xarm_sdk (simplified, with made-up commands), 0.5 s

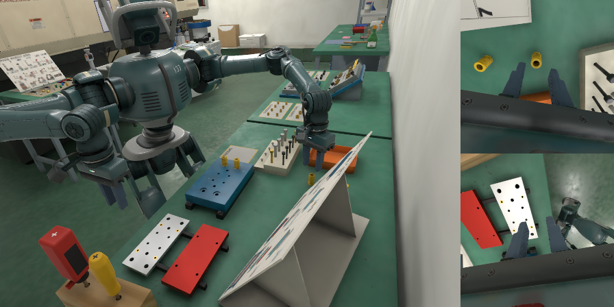R 400 -319 162, 0 0 -100, -92 -39 0, 29. L 583 224 78, 1 -1 -100, -100 9 -1, 38. Base. Camera 963 -400 565, -67 53 -52, 65 75 -9
right.set_servo_cartesian([399.9, -319.3, 162.5, 179.9, 0.2, -67.2])
right.set_gripper_position(225)
left.set_servo_cartesian([583.5, 224.0, 78.4, -179.6, -0.3, -94.9])
left.set_gripper_position(290)
base.move(0.0, 0.0, 0.0)

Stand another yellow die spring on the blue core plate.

right.set_servo_cartesian([399.8, -319.5, 162.8, 180.0, 0.2, -67.0])
left.set_servo_cartesian([586.0, 225.0, 63.4, -179.4, -0.3, -95.0])
base.move(-0.3, 0.1, 0.0)
